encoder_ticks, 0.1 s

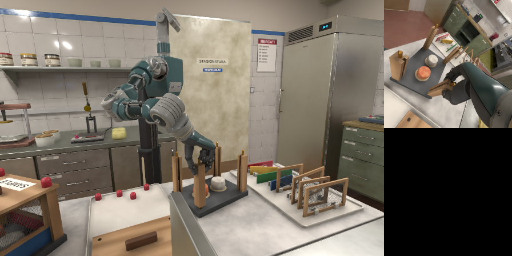R joints 18 58 -3 65 93 -86 -80, 473 -479 157, 1 2 -100, 50 87 2, 20, tips 14 30 124, 23 64 125, 6 65 125, -10 43 56, -22 42 51. Torso joints 892. Base. Camera 717 -1018 406, -43 88 -19, 90 44 -2
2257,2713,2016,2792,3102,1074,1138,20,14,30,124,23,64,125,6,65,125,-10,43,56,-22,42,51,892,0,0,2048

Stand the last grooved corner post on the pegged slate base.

2259,2700,2007,2772,3093,1081,1121,5,18,64,109,21,46,119,5,49,117,-11,43,55,-21,42,51,891,0,0,2048
